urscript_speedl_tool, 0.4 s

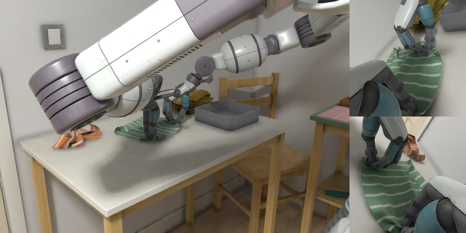R 8 420 1265, -1 100 0, -99 -1 -16, 0, tips 22 51 152, 29 70 154, 5 68 153. L -86 420 1098, 0 100 2, 15 2 -99, 0, tips 21 -55 150, 30 -67 153, 6 -67 153. Camera 439, 0 30 95, 100 0 0

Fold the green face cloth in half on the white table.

speedl(in_tool([0.000, 0.000, -0.023, 0.00, 0.00, 0.00]), a=5) # right
rq_move(255) # right
set_thumb([0.000, 0.000, 0.000]) # right
set_index([0.000, 0.000, 0.000]) # right
set_middle([0.000, 0.000, 0.000]) # right
speedl(in_tool([-0.002, 0.001, -0.025, 0.00, 0.00, 0.00]), a=5) # left
rq_move(255) # left
set_thumb([0.000, 0.000, 0.000]) # left
set_index([0.000, 0.000, 0.000]) # left
set_middle([0.000, 0.000, 0.000]) # left
